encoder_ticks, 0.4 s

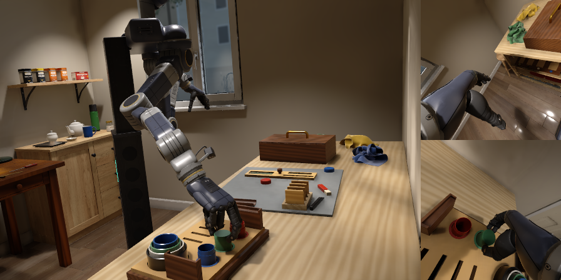R joints -50 -58 102 44 85 -44 -42, 19 -766 66, 1 1 -100, 55 -84 0, 39, tips 15 19 124, 24 73 125, 5 72 124, -10 43 56, -22 42 51. L joints 39 7 6 141 19 -114 -18, 305 333 265, 0 0 -100, -97 -25 0, 96, tips 15 12 123, 21 -106 124, 4 -106 125, -13 -107 122, -28 -104 102. Torso joints 686. Base. Camera -220 -1501 432, 29 94 -18, 95 -31 -9
1480,1388,3203,2545,3012,1544,1570,39,15,19,124,24,73,125,5,72,124,-10,43,56,-22,42,51,2487,2126,2121,3656,2263,749,1846,96,15,12,123,21,-106,124,4,-106,125,-13,-107,122,-28,-104,102,686,0,0,2048

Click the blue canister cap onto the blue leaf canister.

1480,1388,3203,2544,3012,1545,1569,52,15,13,124,24,80,125,6,80,125,-10,41,63,-22,40,57,2487,2126,2121,3656,2263,749,1846,96,15,12,123,21,-106,124,4,-106,125,-13,-107,122,-28,-104,102,686,0,0,2048
